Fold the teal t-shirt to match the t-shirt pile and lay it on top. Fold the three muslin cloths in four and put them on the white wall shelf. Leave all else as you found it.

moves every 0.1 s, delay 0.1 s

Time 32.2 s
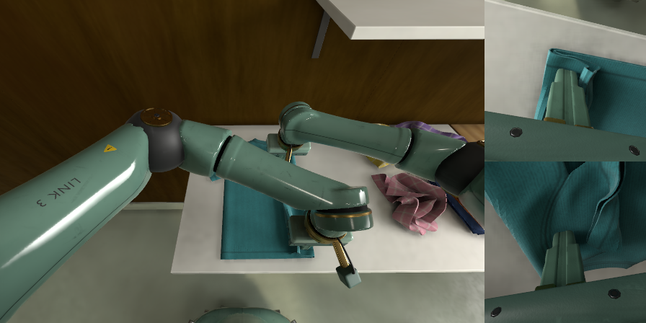C552 R530621349500595531400500500000e593562295 L537622281500600500400500500000e469550300 E500552

R491500500 L495500500
R489500499 L493500500
R487499499 L492500499
R485499499 L491499499
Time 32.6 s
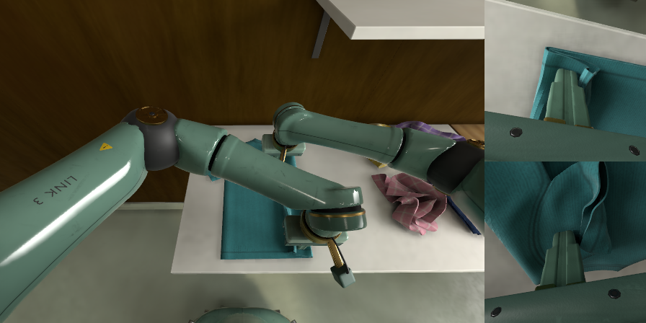C552 R526621349500595531400500500000e589563296 L535622281500600500400500501000e467550301 E500552

R483499499 L490499499
R482500499 L489500500
R480500499 L489500499e489503503
R479499498 L488500500
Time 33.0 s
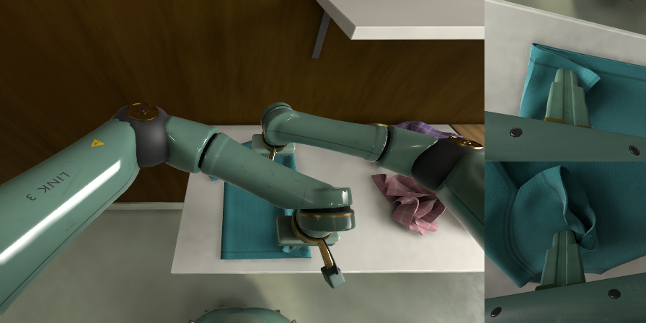C552 R519621349500595531400500500000e583563298 L530622281500600500400500500000e463550302 E500552

R479499498 L487500499
R479499498 L486500500
R478500499 L486499499
R477499499500500500510 L486499500500500500510
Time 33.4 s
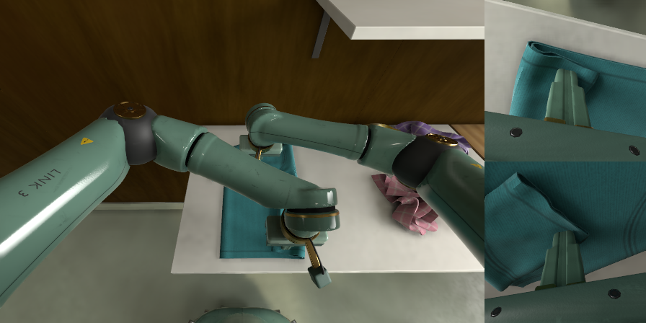C552 R510621348500595531400500500000e575563300 L525622281500600500400500500000e458550303 E500552

R477499498500500500507 L485499500500500500507
R477497498500500500514 L484498500500500500504
R476491498 L482492500
R473484497500500500514 L479485500500500500512
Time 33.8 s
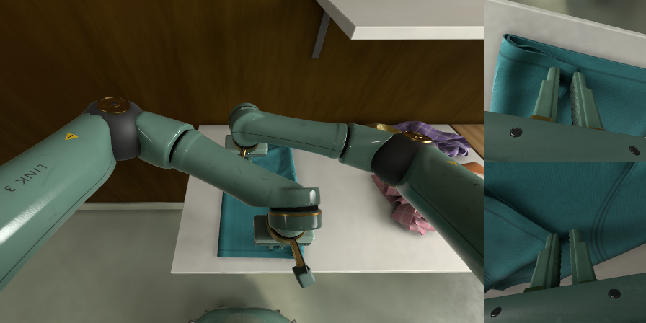C552 R500620348500595531400500500014e566563302 L518621281501600500400501501014e452548305 E500552

R471481497 L476482501
R470483496 L475484501
R471489497 L475491500
R473496498 L476497499e477499500
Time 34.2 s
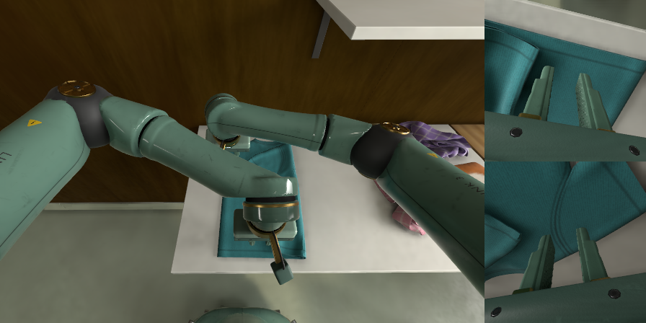C552 R488614346501595530400501500025e555559303 L508615282501600500400501500026e442543306 E500552

R473501498 L476501499
R473503498 L476503500
R473506498 L475507500
R475508499 L476509499
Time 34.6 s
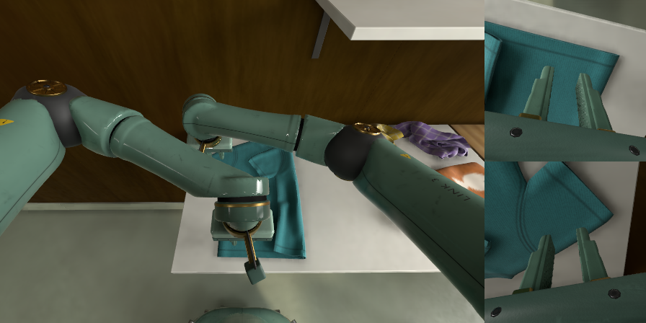C552 R477615346501595530400501500025e543559301 L498617282501600500400501501026e432544306 E500552

R479509499 L480509499
R485508499 L486508499
R492505499501500501500 L493505499
hold
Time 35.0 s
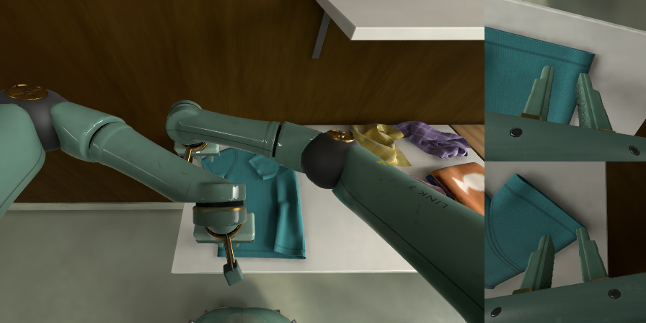C552 R470619346501595530400500500025e536560298 L492620282501600500400501501026e426545305 E500552

hold
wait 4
L500500500
hold
hold
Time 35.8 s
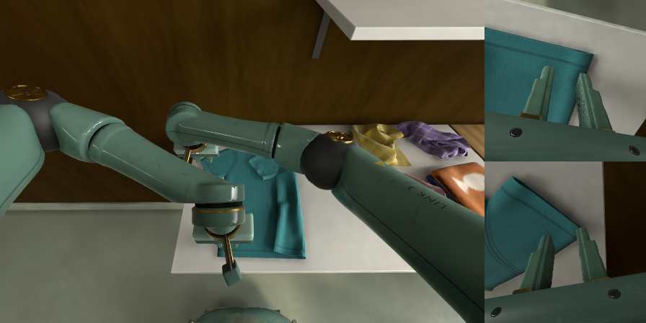C552 R470619346500595531400500500025e536561298 L492620282501600500400501500026e426545305 E500552

hold
R500501500 L500501500
R500505501 L498505500
R500509502 L496508499
R501510502 L496509499
R501508501 L497507499
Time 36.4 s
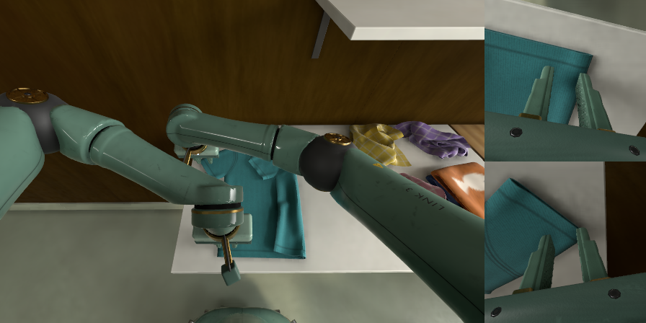C552 R470622346500595531400500500025e535562298 L491623282500600500400500500026e425547304 E500552

R501505501 L499505500
R500503501 L500503500
R500504501 L499503500
R500503500
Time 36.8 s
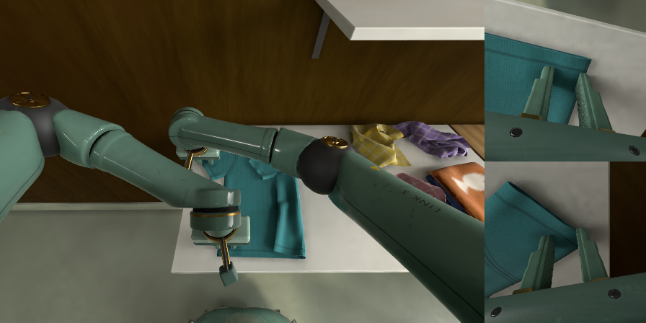C552 R470623347500595531400500500025e535563298 L490624282501600500400501500026e425547305 E500552

L500502500
hold
L500502500500500501500
hold
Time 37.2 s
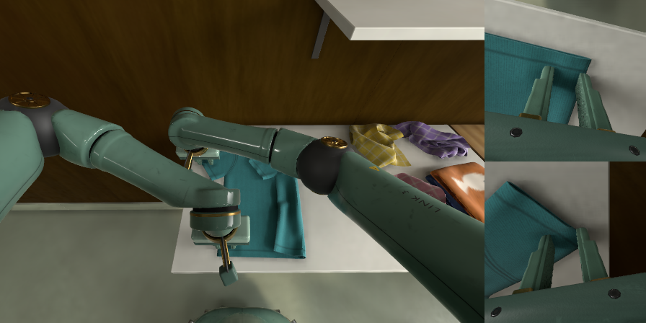C552 R470623347500595531400500500025e535563298 L490624282501600500400501500026e425547305 E500552

hold
R501503500500500500496 L500502500500500500497
R502503500 L501502500
R503502500500500500495 L501502500500500501494
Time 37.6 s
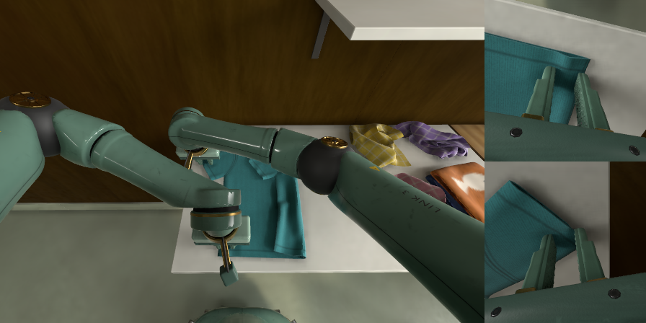C552 R471623347500595531400500500021e535563298 L491624282501600500400501500022e425547305 E500552

R503503500 L502502500
R503503500500500500496 L502502500500500500496
R504503499 L503502500500500500500
R504503500499500500496 L503502500500500500496
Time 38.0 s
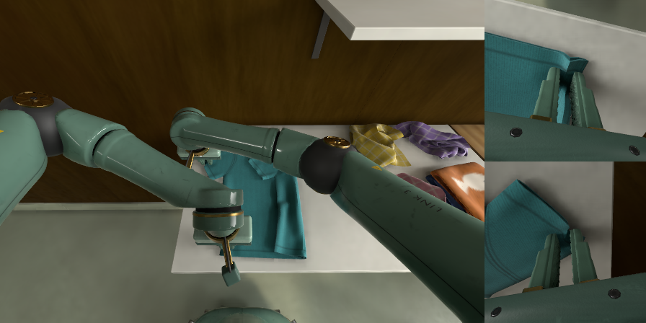C552 R471623347500595532400500500013e536563298 L491624282501600500400501501014e426547305 E500552

R504503500 L503502500
R504503500500500500497 L503502500500500500497
L503502500
R503503499
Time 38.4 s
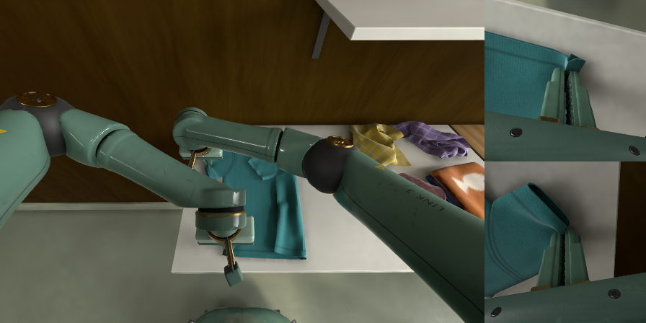C552 R472623347500595532400500500003e538563298 L492624282500600500400500500005e427547305 E500552

hold
R502504500 L501502499
hold
R502503500
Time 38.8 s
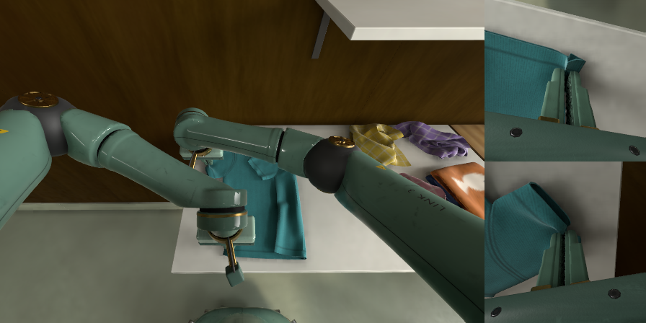C552 R473623347500595532400500500003e538563298 L493624282500600501400500500005e428547305 E500552

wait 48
R501504500
hold
hold
R502500500499500500500 L500501500499500501500
R503495500499500502500 L501500500499500502500
R504488500499501504500 L501498500500500504500
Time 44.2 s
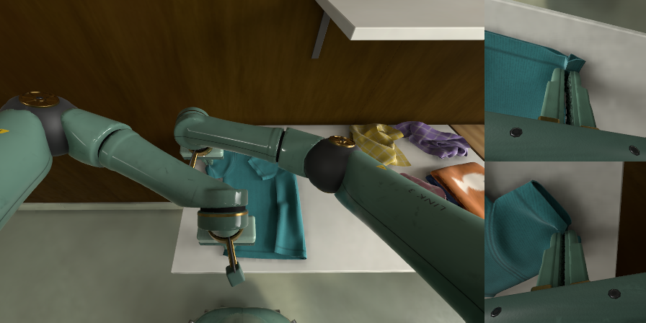C552 R473622347499595531400499500003e539563299 L493624282499600500400499500005e428547305 E500552

R504483499500501505500 L502495499500500505500
R505482499500500505500 L502494499500500505500
R506483500500500505500 L502494500500500504500
R508484500499500505500 L502495500499500504500
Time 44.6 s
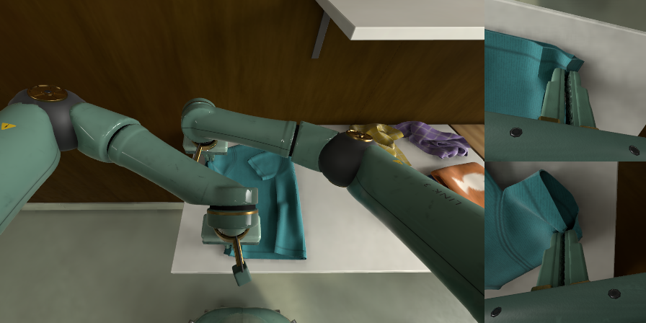C552 R475615347492595531400491501003e546561301 L493622282492600500400492501004e433545306 E500552

R511485499499500504500 L503495500500500504500
R513486499500500504500 L503495499500500504500
R514486500500500505500 L503495499500500504500
R515487499500500505500 L504496499500500504500
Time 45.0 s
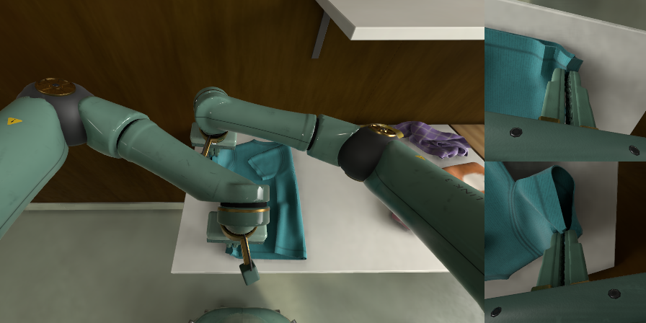C552 R480609347486594530401485501003e556561303 L494620282487599499401487501004e438543306 E500552

R516488499500500505500 L504496499500500505500
R516490499500500504500 L504496500500500504500
R516492499499500504500 L504497500500500504500
R516494500499500504500 L504498500500500504495
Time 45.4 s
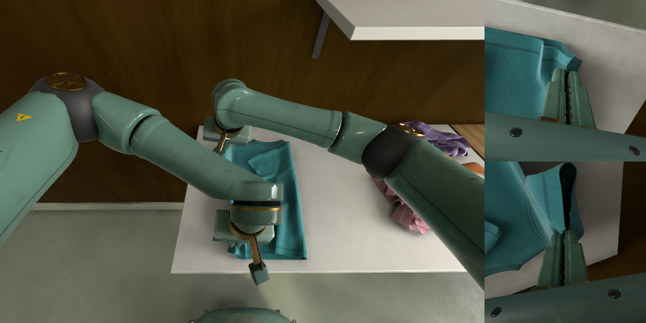C552 R487605347480593530402478501002e565560303 L496619282481598499402481501004e443541306 E500552

R517495500500500505500 L504498499500500504500
R517497499500500504500 L504498499500500504500
R517497499500500504500 L504498499500500503500
R517497499500500504500 L504498500500500503500
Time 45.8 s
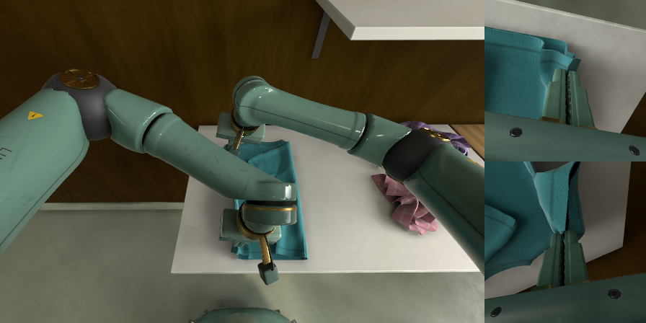C552 R494603347474592530404472501002e575562301 L498618282475597499403475501003e448540306 E500552

R519497499500500504500 L504498500500500503500
R519497499500500504500 L505498499500500504500
R519497499500500504500 L505499499500500504500
R519498499500500504500 L505499500500500504500
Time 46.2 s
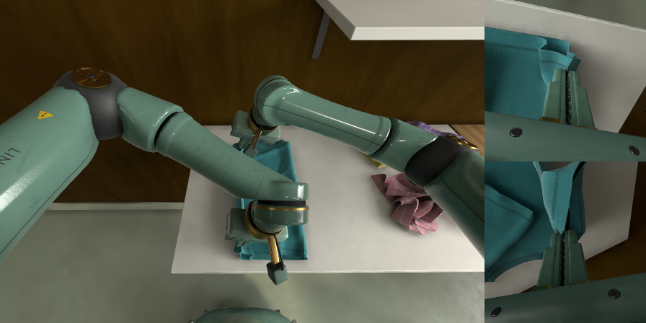C552 R502602346468590531406467500002e584563298 L500617282470596499404470501003e453539306 E500552

R518499499500500504500 L504499500500500503500
R518499499500500504500 L504499499501500503500
R517499499500500504500 L504499499501500503500
R517500500500500505500 L505499499500500504500
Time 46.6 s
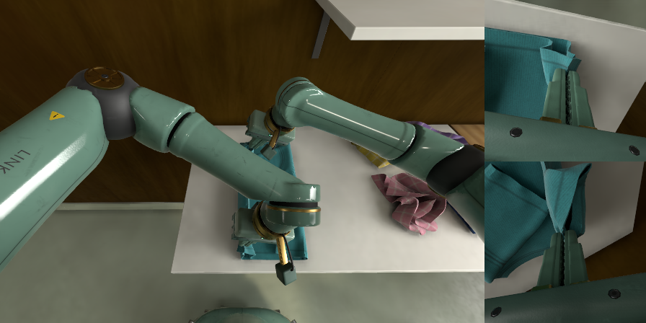C552 R509602346463588531408461501002e593564294 L501617282466594500406466500003e457538305 E500552

R517502499499500505500 L504500500500500504500
R518503499499500505500 L504501500500500504500
R519505499500500504500 L504501499500500504500
R518507500501500504500 L505501499500500504500
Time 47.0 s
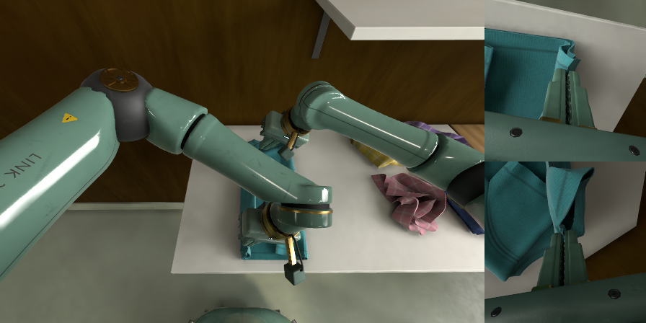C552 R517603346457585530411455501002e600566289 L503617282460592500408460501003e462538303 E500552

R517509499500500505500 L504501500500500504500
R516510499500500505500 L504501499500500504500
R516510499500500505500 L504501499500500504500
R514511499500500505500 L503502499500500504500
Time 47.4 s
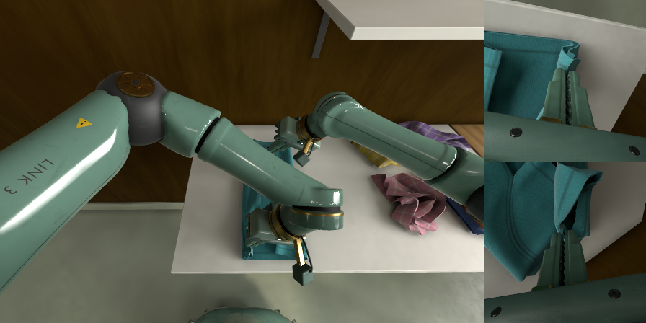C552 R524607346451582530414449501002e606569283 L505618282455589500411455500003e467538302 E500552

R512511499500501505500 L502502500500500504500
R510512500500501505500 L502502500500500504500
R509513500500500505500 L502503500500500505500
R507515499500500506500 L502503499500500505500e511506495
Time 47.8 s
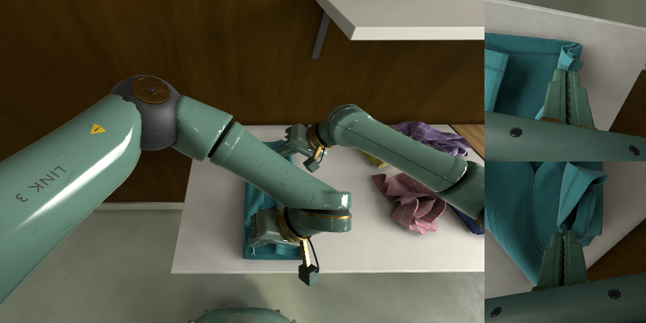C552 R528613346445578530418442501002e610572278 L506619282449586499414449501002e472539300 E500552

R506516499501500506500 L502503499501500505500e510509495
R504514499501500505500 L501503500501500504500
R503510500500500503500 L500503500500500503500e505507497
R501505500500500502500 Le501505499
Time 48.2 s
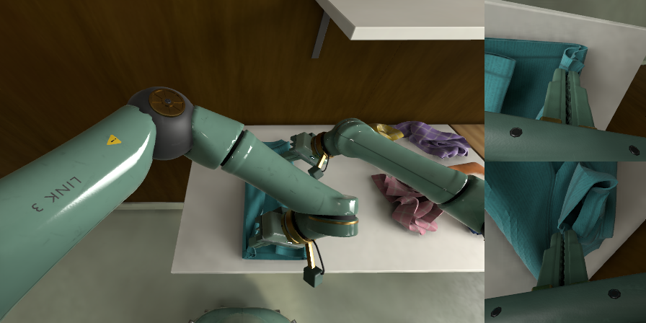C552 R530619346440574531423437501002e611575274 L506621282444583500417444500002e475542298 E500552

hold
hold
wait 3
R501499499 L501499499
R501499499500500499506 L503499499500500500510
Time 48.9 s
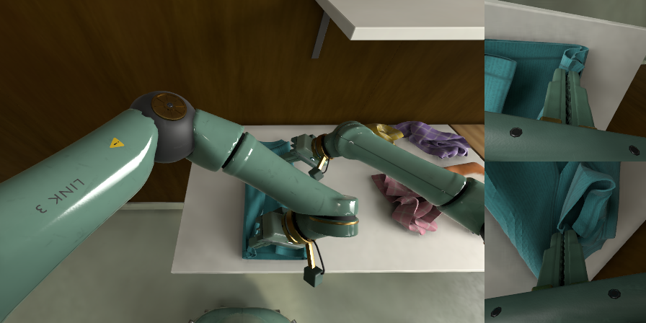C552 R530619346439573531423436501002e611576274 L507621282444583499417444500002e475542298 E500552

R502499499500500497500 L505498500500500498505
R502498500500500495512 L505498500500500494505
R503497500500500491500 L504498500501500490500
R503497500500500488506 L504498499501501488513
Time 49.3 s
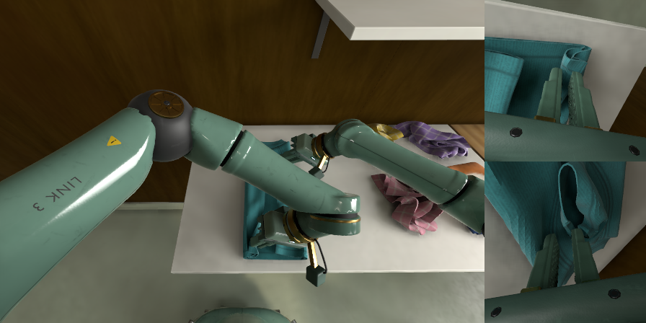C552 R531619346445578531419442501015e611574275 L509620282451587500413451500015e472542299 E500552

R504498499500500487500 L505498499500501488500
R506498500500500488500 L506499500500500487500
R509499500500500488500 L510500500500500488500
R511500499500500489500 L513500499500500488500
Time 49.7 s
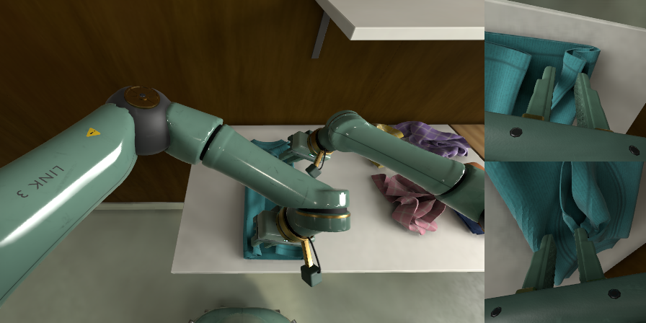C552 R534618346460586531410457501021e609571279 L512620282467594500406467501022e465543302 E500552

R514500498500500489500 L515500499500500488500
R516499499500500489500 L515499500500500488500
R515499500500500490500 L511498499500500489500e488510502
R514496499500500492505 L507496500500500490504
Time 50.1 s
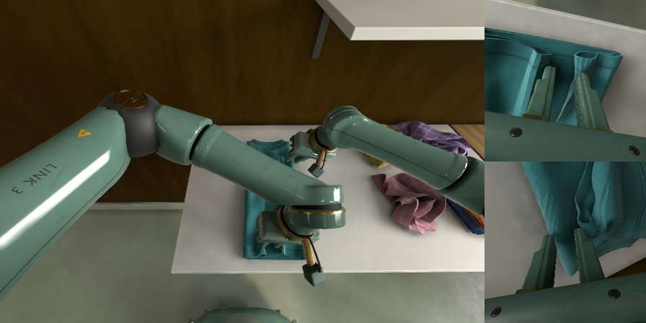C552 R540618346473591531404471501021e610568280 L517619282483599500401483501022e460546303 E500552

R514489498500500494500 L503489501500500491500
R514483497500500496500 L502481502500500492503
R514478497500500497500 L501475503500500493500
R514478496499499498504 L500474505500500494500
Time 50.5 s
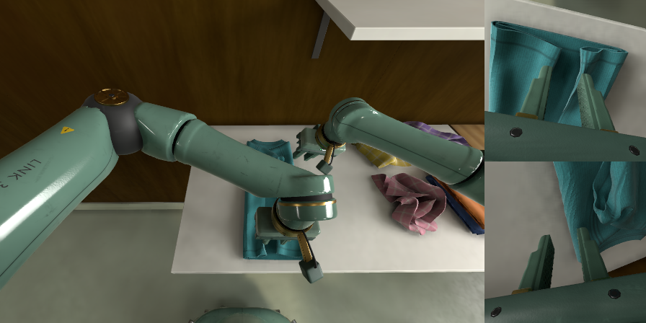C552 R546612345479593531403478501026e613564280 L519613283495600500400495501029e454545305 E500552

R514481496499498498500 L499478506500500494500
R513486496500496498500 L497484506500500494500
R512489496500494499500 L493487508500500495500
R512491495500493499500 L487488510500500496503
